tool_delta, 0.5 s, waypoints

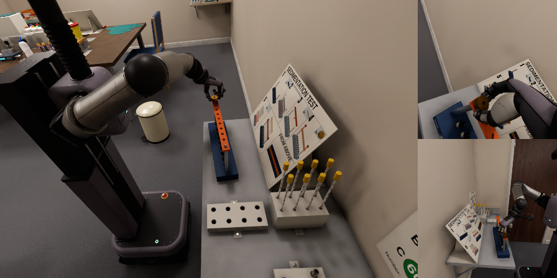R -20 461 759, 0 100 0, 91 0 41, 25, tips 13 21 104, 20 59 105, 5 59 105, -8 34 54. Base. Camera 1437, -6 67 74, 100 9 0

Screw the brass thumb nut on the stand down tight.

R500500500500500576483t500513497i499491498m500493498r500500498 B500500500
